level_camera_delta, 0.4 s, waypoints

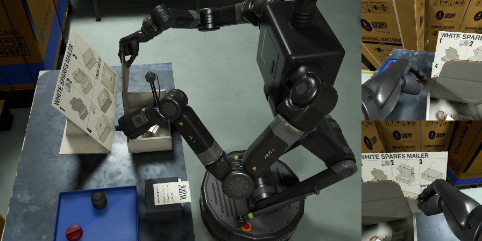R -203 893 1056, -20 82 -53, -94 -1 35, 0, tips 12 39 124, 22 49 125, 1 53 125, -10 41 57, -21 40 52. L -173 894 757, -31 82 49, 85 1 53, 0, tips 14 -40 123, 22 -50 125, 9 -53 125, -10 -42 57, -22 -42 51. Base. Camera 1852, 0 76 65, 100 0 0

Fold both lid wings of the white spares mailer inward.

R516501491496533499501t506525489i498489494m504486492r499501499l500501499 L514501512504468499501t505476489i498511495m496514492r499501501l501501500 B500500500
